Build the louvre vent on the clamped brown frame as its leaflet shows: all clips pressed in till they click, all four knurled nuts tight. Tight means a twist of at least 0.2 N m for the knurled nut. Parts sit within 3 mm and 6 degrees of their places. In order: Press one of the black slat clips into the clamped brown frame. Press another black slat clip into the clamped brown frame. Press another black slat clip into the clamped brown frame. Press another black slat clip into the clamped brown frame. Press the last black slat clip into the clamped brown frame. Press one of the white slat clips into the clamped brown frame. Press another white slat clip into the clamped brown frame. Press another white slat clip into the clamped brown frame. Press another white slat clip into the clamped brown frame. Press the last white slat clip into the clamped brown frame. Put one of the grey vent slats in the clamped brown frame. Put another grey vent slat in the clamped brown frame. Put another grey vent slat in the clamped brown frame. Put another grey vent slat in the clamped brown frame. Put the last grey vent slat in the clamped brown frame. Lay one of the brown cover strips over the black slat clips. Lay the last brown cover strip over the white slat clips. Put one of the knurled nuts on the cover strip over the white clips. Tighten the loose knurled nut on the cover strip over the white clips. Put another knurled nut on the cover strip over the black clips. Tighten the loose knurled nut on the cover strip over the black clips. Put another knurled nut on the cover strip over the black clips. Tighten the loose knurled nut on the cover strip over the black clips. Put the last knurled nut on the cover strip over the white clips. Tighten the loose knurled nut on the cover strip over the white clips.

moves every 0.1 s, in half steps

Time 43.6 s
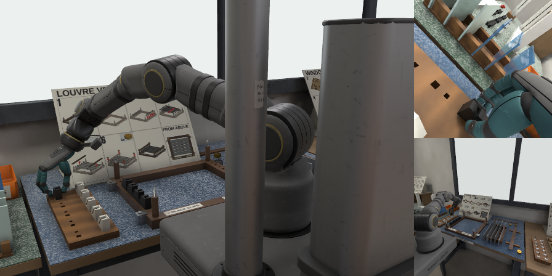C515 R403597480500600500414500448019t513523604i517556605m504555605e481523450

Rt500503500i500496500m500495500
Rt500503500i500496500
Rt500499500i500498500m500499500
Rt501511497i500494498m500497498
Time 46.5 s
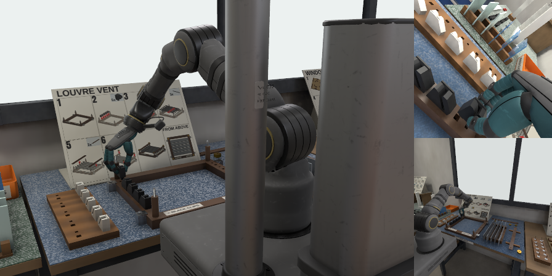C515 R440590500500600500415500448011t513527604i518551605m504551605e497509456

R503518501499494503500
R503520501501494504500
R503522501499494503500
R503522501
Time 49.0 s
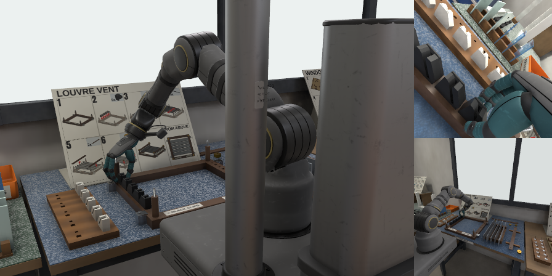C515 R441596500498600500417498445025t513521604i518558605m503558606e497512459

hold
R502492499500502500500i500501500
R502478499
R492460496501506497500
R474442486501508497500
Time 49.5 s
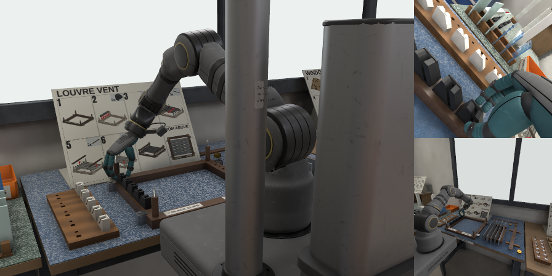C515 R440593500498600500416498446026t513520604i518559605m503559606e497510458

R445444472
R414462455501504497500
R394484446
R386498442
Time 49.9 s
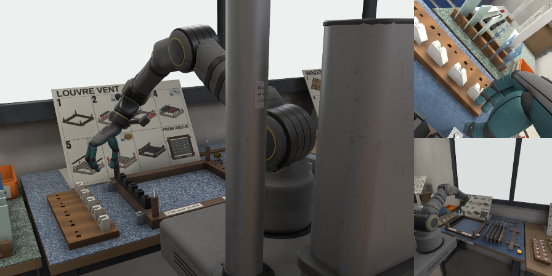C515 R429586494500600500414500448026t513520604i518559605m503559606e493509453

R406506450
R436516466
R466518482e478520493
hold
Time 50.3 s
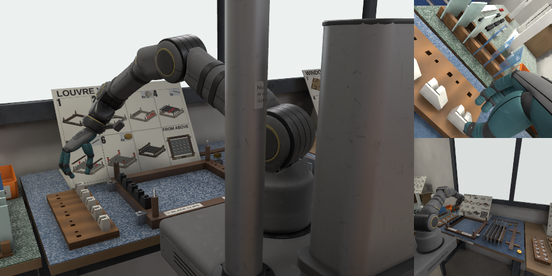C515 R416588487501600500414501448026t513520604i518559605m503559606e488514451

hold
hold
hold
R503510501
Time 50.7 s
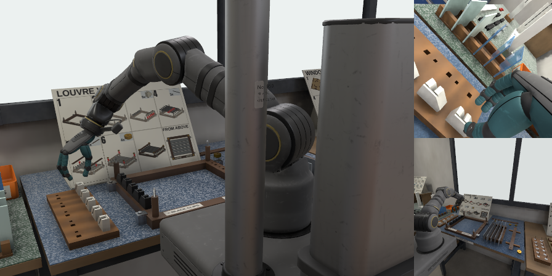C515 R415589487500600500414500448026t513520604i518559605m503559606e487514451

R503520501
R503532501
R501536502
R501534502
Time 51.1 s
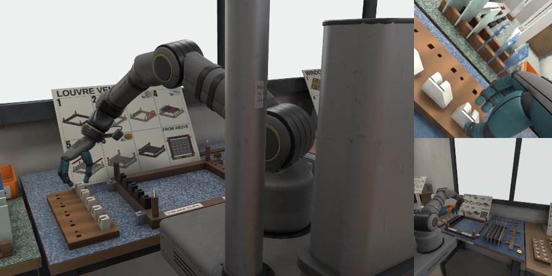C515 R415594487500600500414500448026t513520604i518559605m503559606e487516452

R501528502
R501518502
hold
hold
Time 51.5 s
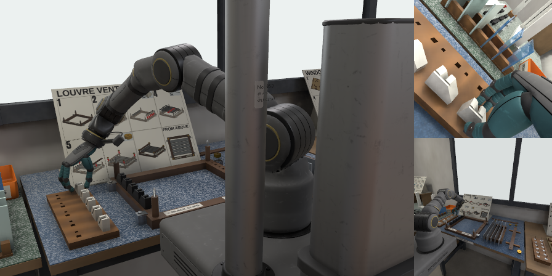C515 R415597487500600500414500448026t513520604i518559605m503559606e486518452

Rt500502500i500498500m500496499
Rt500504500i500496500m500494499
Ri500496500
Rt499503500i500495500m500495500
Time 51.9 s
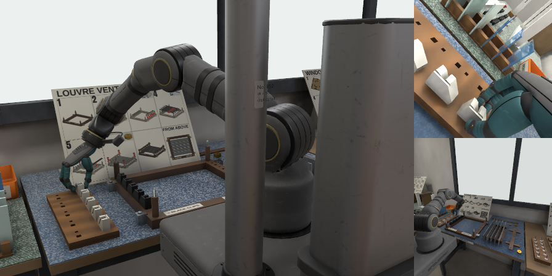C515 R415597487500600500414500448018t513523604i518555605m503553605e486518452

Rt499503500i500495500
Ri500496500
R503496501t500503500i500497500
R503490501t501510498i499494498m500496499
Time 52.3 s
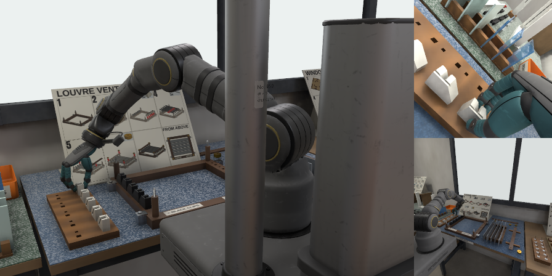C515 R415597487500600500414500448014t513525604i518551605m503551605e486518452

R503482501t502521492i499487494m500493496
R500466500t503525489i499484493m500491496
R504450502t502521491i499487494m501493496
R523434506t502521492i499486495m501492497
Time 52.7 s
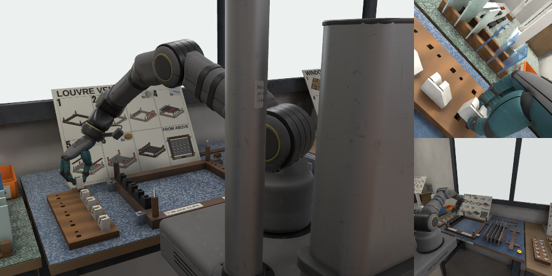C515 R416592487500600500414500448010t513527604i517550605m503550604e487516452

R551430514t502520492i500486495
R584446525t502519493
R610468534t501517494i500488496m500493498e548446499
R624488544t501515495i499490497e548458506
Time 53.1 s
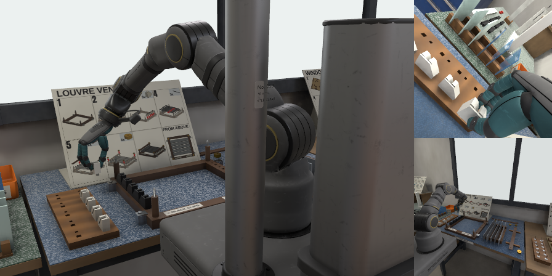C515 R426584490500600500414500448011t513527604i518550605m504550605e493507451

R626496555t501514496i499491497m500494498e545472513
R624498566t501512496i500492497
R623500571t500510497i500494498m500496498
R621500575t500509497i500495498
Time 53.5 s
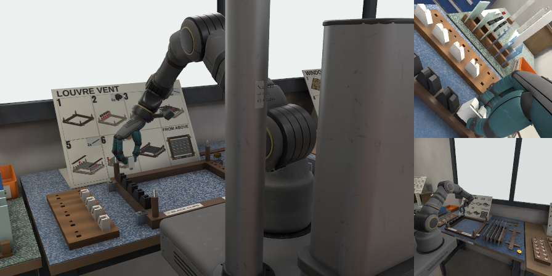C515 R447583500500600500414500448011t513526604i518550605m503550605e501503454

R619500576t500508498
R618500577t500509497
R616500578t501512497i500493498
R616502576t501513496
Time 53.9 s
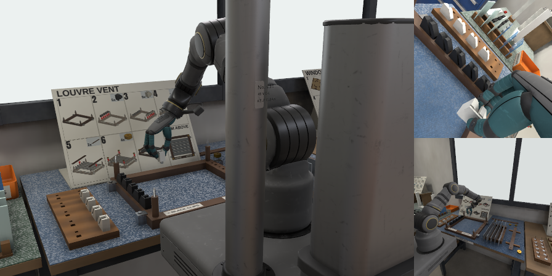C515 R468583514500600500414500448011t513526604i518550605m503550605e507505460

R618500577t501514496i499492497m501495498e536538546
R618500577
R616500578t501513496
R615502577t501512496i500493498m500495498
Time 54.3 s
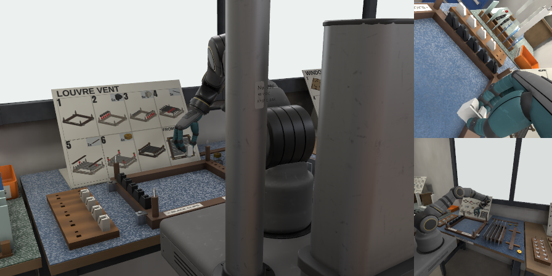C515 R487583527500600500414500448011t513526604i517550605m504550605e514512468

R614504575
R599516564
R580528550
R550536531
